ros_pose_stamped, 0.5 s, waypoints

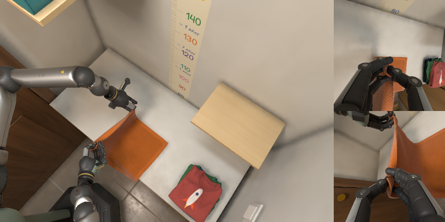R 351 361 223, 11 88 -46, 52 -45 -73, 0, tips 0 -4 142, 23 1 144, 0 14 148, -23 3 144. L 534 526 222, 42 -6 -90, 62 -71 34, 0, tips 0 3 142, 23 -1 144, 0 -14 148, -23 -1 144. Base. Camera 629 123 1176, 6 35 -94, 99 -15 1
right_pose: {position: {x: 0.3506, y: 0.3612, z: 0.2228}, orientation: {x: -0.830, y: -0.205, z: -0.188, w: 0.483}}
right_gripper: {position: 0.0000}
right_thumb: {thumb_x: 0.0000, thumb_y: -0.0038, thumb_z: 0.1425}
right_index: {index_x: 0.0230, index_y: 0.0010, index_z: 0.1436}
right_middle: {middle_x: 0.0000, middle_y: 0.0135, middle_z: 0.1476}
right_ring: {ring_x: -0.0230, ring_y: 0.0032, ring_z: 0.1441}
left_pose: {position: {x: 0.5336, y: 0.5261, z: 0.2221}, orientation: {x: 0.904, y: 0.367, z: 0.190, w: 0.110}}
left_gripper: {position: 0.0000}
left_thumb: {thumb_x: 0.0000, thumb_y: 0.0025, thumb_z: 0.1423}
left_index: {index_x: 0.0230, index_y: -0.0010, index_z: 0.1439}
left_middle: {middle_x: 0.0000, middle_y: -0.0141, middle_z: 0.1483}
left_ring: {ring_x: -0.0230, ring_y: -0.0007, ring_z: 0.1437}
base: {forward: 0.0000, left: 0.0000, turn_left: 0.000}

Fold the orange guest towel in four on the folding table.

right_pose: {position: {x: 0.3470, y: 0.3629, z: 0.2199}, orientation: {x: -0.830, y: -0.207, z: -0.183, w: 0.485}}
right_thumb: {thumb_x: 0.0000, thumb_y: 0.0050, thumb_z: 0.1382}
right_index: {index_x: 0.0230, index_y: 0.0014, index_z: 0.1431}
right_middle: {middle_x: 0.0000, middle_y: 0.0007, middle_z: 0.1429}
right_ring: {ring_x: -0.0230, ring_y: 0.0014, ring_z: 0.1432}
left_pose: {position: {x: 0.5326, y: 0.5286, z: 0.2195}, orientation: {x: 0.903, y: 0.369, z: 0.193, w: 0.110}}
left_thumb: {thumb_x: 0.0000, thumb_y: -0.0056, thumb_z: 0.1379}
left_index: {index_x: 0.0230, index_y: -0.0005, index_z: 0.1437}
left_middle: {middle_x: 0.0000, middle_y: -0.0002, middle_z: 0.1431}
left_ring: {ring_x: -0.0230, ring_y: -0.0006, ring_z: 0.1437}
